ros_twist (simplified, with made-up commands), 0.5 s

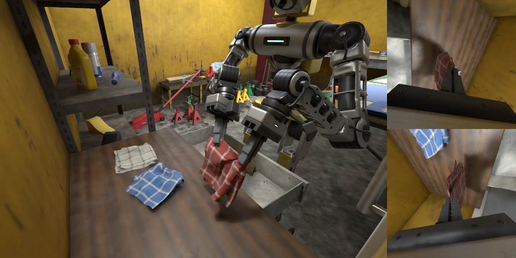R 516 166 995, 50 45 -74, -83 0 -56, 3. L 515 268 991, 56 -1 -83, 83 0 56, 3. Base. Camera 809 517 1269, -45 -76 -46, -85 52 -2

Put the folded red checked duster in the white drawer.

right_twist: {linear: {x: -0.131, y: -0.010, z: 0.001}, angular: {x: -0.01, y: -0.10, z: 0.02}}
right_gripper: {position: 0.002}
left_twist: {linear: {x: -0.133, y: -0.011, z: 0.002}, angular: {x: 0.00, y: -0.11, z: 0.04}}
left_gripper: {position: 0.000}
cmd_vel: {linear: {x: 0.000, y: 0.000}, angular: {z: 0.000}}
